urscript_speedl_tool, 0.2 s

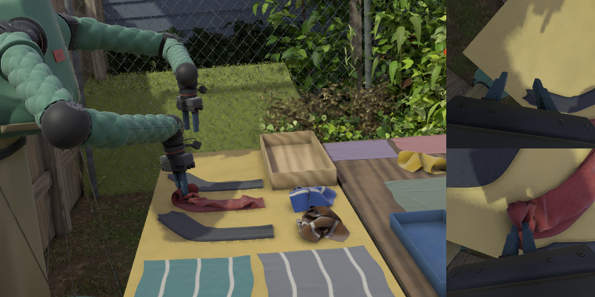R -179 644 1830, 11 99 -10, 74 -15 -65, 8. L -163 537 2250, 0 100 1, 61 1 -79, 50. Base. Camera 679, -2 27 96, 100 8 0

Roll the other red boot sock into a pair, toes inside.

speedl(in_tool([-0.005, 0.030, -0.035, 0.66, -0.01, -0.10]), a=5) # right
rq_move(253) # right
speedl(in_tool([-0.001, 0.001, 0.000, 0.00, 0.00, 0.00]), a=5) # left
rq_move(139) # left
set_base([0.000, 0.000, 0.00])
